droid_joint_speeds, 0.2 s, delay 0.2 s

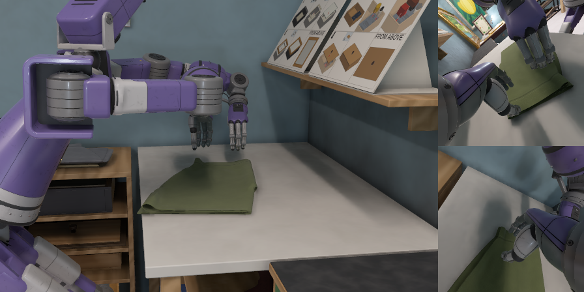R joints 120 -8 -91 83 -108 60 -149, 431 258 89, -3 -6 -100, 42 90 -7, 49, tips 15 15 124, 21 79 125, 4 79 125, -12 79 122. L joints -54 133 69 54 146 -85 -103, 559 290 74, -2 -10 -99, 18 98 -11, 49, tips 15 -15 124, 21 -79 125, 4 -78 125, -12 -79 122. Torso joints 345. Base. Camera 166 -1392 463, 19 96 -22, 98 -20 1

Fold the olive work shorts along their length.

[-0.10, -0.32, -0.01, -0.58, 0.10, -0.08, -0.33, 0.49, 0.000, 0.000, 0.000, 0.000, 0.000, 0.000, 0.000, 0.000, 0.000, 0.000, 0.000, 0.000, -0.11, 0.09, 0.01, -0.17, 0.02, -0.01, -0.10, 0.49, 0.000, 0.000, 0.000, 0.000, 0.000, 0.000, 0.000, 0.000, 0.000, 0.000, 0.000, 0.000, 0.000, 0.000, 0.000, 0.00]
